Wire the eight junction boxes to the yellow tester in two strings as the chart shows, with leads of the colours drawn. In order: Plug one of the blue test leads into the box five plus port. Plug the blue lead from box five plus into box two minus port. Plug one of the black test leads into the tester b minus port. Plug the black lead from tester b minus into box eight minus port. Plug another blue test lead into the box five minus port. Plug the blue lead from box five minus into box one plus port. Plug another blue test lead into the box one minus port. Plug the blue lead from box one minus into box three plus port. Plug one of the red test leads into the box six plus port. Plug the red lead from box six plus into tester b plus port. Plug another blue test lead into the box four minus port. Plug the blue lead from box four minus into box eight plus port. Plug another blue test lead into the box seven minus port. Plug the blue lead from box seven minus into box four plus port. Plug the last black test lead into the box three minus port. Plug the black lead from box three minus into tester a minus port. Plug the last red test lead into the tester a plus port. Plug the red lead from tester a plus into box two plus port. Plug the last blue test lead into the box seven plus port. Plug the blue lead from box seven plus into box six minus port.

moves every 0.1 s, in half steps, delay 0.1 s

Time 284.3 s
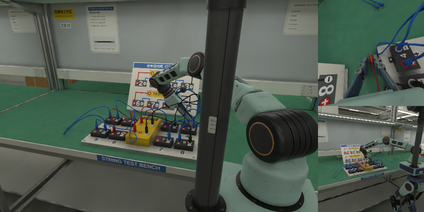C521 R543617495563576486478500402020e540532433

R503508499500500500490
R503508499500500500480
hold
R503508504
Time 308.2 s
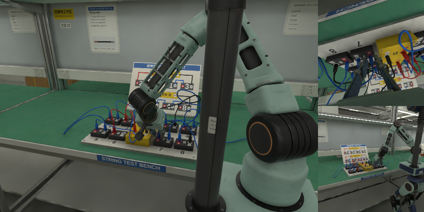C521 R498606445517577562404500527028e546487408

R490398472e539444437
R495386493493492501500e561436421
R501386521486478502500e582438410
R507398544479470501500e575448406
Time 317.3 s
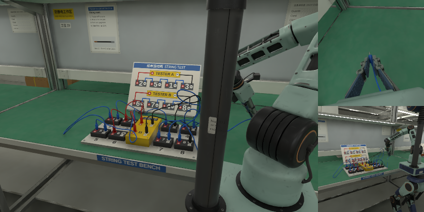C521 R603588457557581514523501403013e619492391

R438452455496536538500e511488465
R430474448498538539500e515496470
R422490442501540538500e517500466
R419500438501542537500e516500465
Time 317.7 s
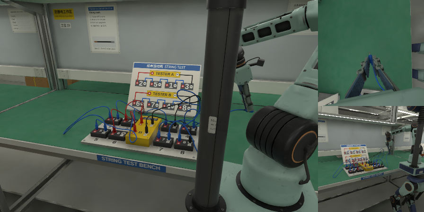C521 R590575447535594500498501400012e621488382

R410502434503544533500e511494461
R408502435506544528500e503488463
R400504440506546523500
R395504451505544521500
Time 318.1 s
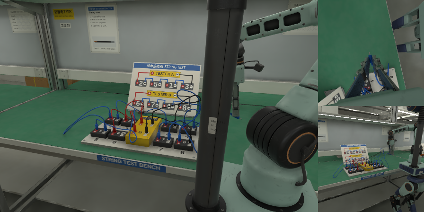C521 R572575434512599497467501406012e622486373

R390502464505544516500
R388500474507544513500
R386502486508544511500
R384502494508544511500
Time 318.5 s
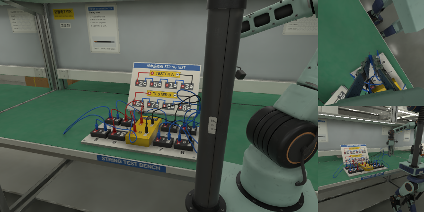C521 R549575425501600500438501421012e613479371

R386500500508544511500
R387500505512544513500
R385500511516542513500
R393502515517540511500e393472477
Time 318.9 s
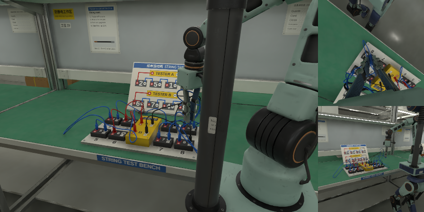C521 R525576424496600507416501446012e591469371

R417502518517532511500e418484480
R436500519517524511500e441492483
R445498519516520508500e454496494
R443498520517522506500e461500507
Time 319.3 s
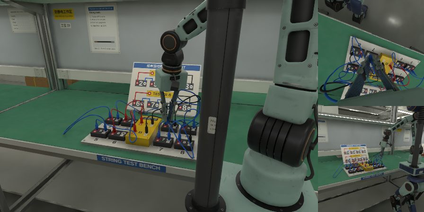C521 R506576427494598520405501468012e572465367

R442500522520522506500
R441502519521522506500
R440502521524522506500e472514551
R434502527529526504500e463526573
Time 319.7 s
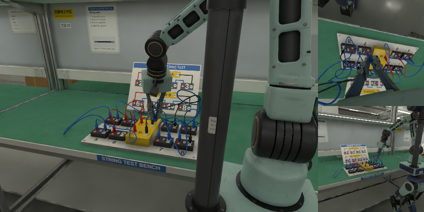C521 R494577432495594534401500484012e564466372

R429502533532528503500e438534576
R422502539538530501500e410542571
R417502543543532500500e386556565
R417506556542530497500
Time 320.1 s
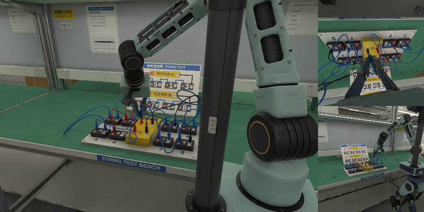C521 R479577438504583555400501506012e551473388

R420510569536526496500
R431532568527518496500
R449562555517510497500
R467578537509504500500
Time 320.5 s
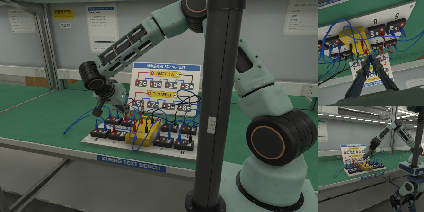C521 R462581451520567572403501526012e525490399

R486580520
R497566505e481538519
R502546501500500500500e489528517
R502528501
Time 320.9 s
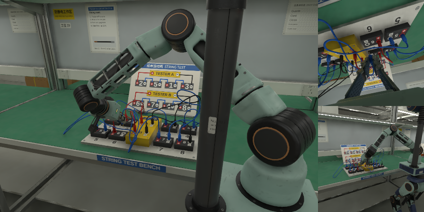C521 R457597456521564574404500528012e515502403

R502512501
hold
hold
hold
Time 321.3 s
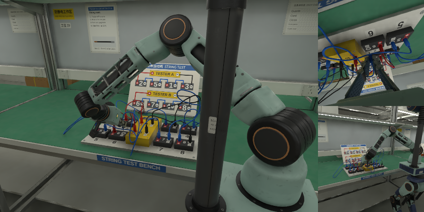C521 R458601457522564574404500528012e514505405

R502508496
R502514496499500502500
R501516498
R500512500
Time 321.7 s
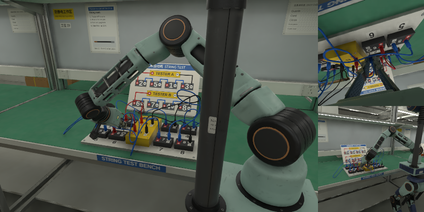C521 R458603456521564574404499528012e514505405

R500510500
R500510500
hold
hold
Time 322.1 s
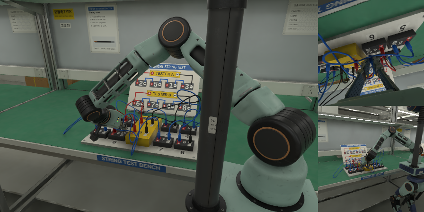C521 R458604456521563574404499528012e513506405

R501504498
R501504498498500499500
R501506498
R501514498
R501526498
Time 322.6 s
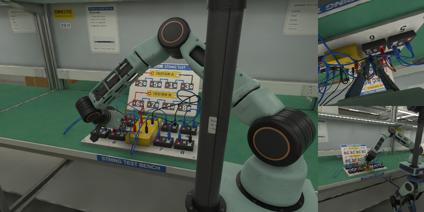C521 R458605456521563575404499528012e513506405

R502534501
R502536501
R502536501
hold
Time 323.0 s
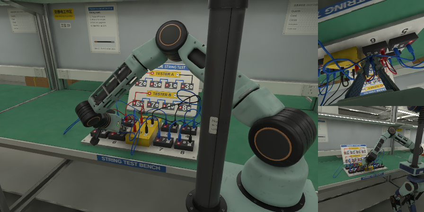C521 R458608456521562576404499528012e511509405

hold
hold
R501506503
R501498503
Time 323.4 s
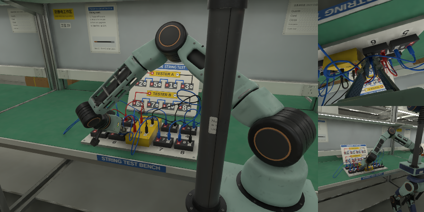C521 R458609456521563575404499528012e511509405

R502496501
hold
hold
R502498501500500500511
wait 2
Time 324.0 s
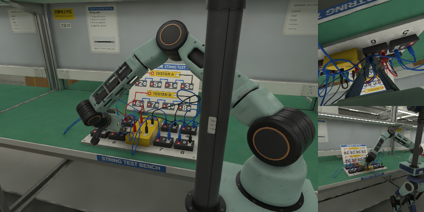C521 R458609456521564574404499528012e512508406

hold
hold
hold
R496496487
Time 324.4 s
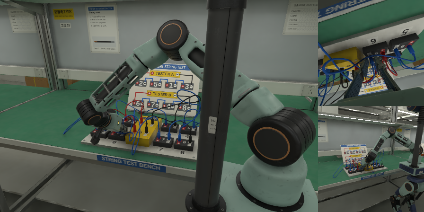C521 R458608456521564574404499528022e512508406

R489484465
R485458450
R486428448497500501500
R493404461484500505500e545442487
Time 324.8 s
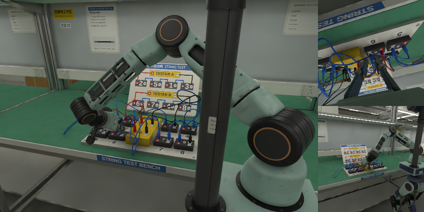C521 R456602448521564574404499527023e511505402

R500394482464502509500e580436507
R506388501454502510517e587442511
R506384505459500510500e576452505
R509392505474500507500e555466497
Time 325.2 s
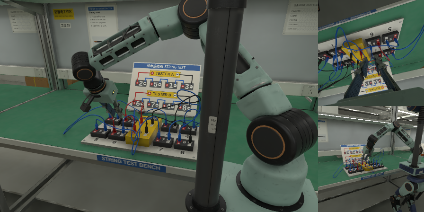C521 R456578445516582555404500528025e525492402

R513412505489500503500
R512432504
R510452503
R507472504
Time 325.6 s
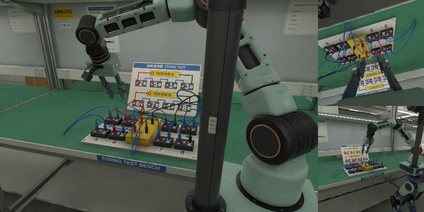C521 R458560445513587548404499527040e535485399

R504488502
R502496501
hold
hold
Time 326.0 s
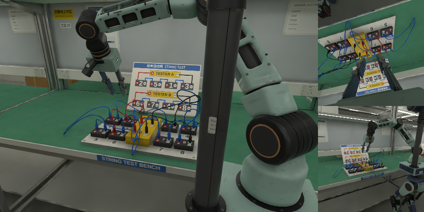C521 R459557445513587548404500527040e536484398

hold
hold
hold
hold
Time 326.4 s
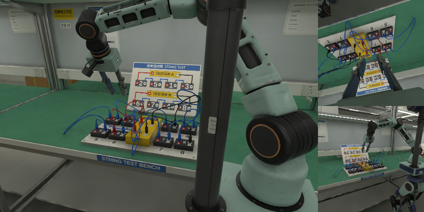C521 R459557446513587548404500528040e535484398

hold
hold
hold
hold
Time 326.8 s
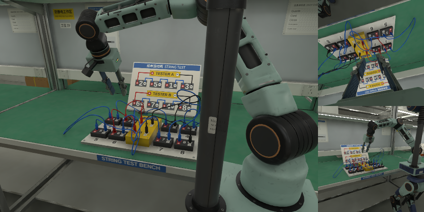C521 R459557446513587548404500528040e535484398

done
